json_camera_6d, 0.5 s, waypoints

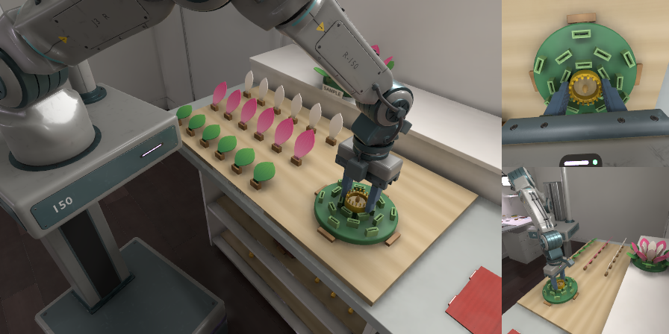R 221 65 684, 2 78 62, 65 47 -60, 48. Base. Camera 549, -2 -77 -63
{"arm": {"position": [0.221, 0.065, 0.684], "rotation": [0.762, -0.412, 0.500, 0.647, 0.467, -0.603], "gripper": 0.048}, "base": [0.000, 0.000, 0.000]}

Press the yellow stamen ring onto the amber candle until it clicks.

{"arm": {"position": [0.221, 0.062, 0.681], "rotation": [0.763, -0.409, 0.500, 0.646, 0.468, -0.603], "gripper": 0.038}, "base": [0.000, 0.000, 0.000]}
